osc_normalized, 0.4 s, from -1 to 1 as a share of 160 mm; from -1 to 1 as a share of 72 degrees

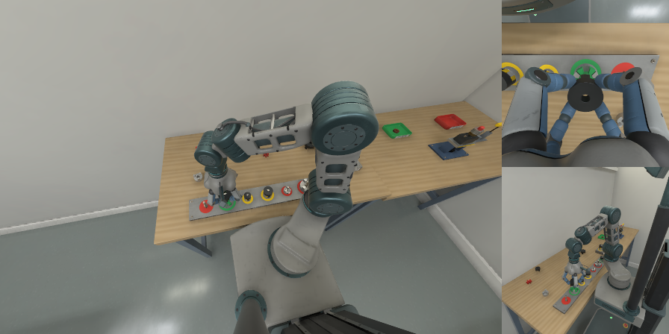R 298 187 98, 0 0 -100, 71 70 0, 47, tips 0 -33 156, 33 0 156, 0 33 156, -33 0 156. Base. Head -12 56. Camera 9 148 686, 54 -12 -83, -21 -98 0

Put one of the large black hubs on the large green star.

[-0.007, 0.006, -0.002, -0.003, 0.001, -0.002, 0.59, 0.000, 0.000, 0.000, 0.000, 0.000, 0.000, 0.000, 0.000, 0.000, 0.000, 0.000, 0.000, 0.000, 0.000, 0.000, 0.000, 0.000]
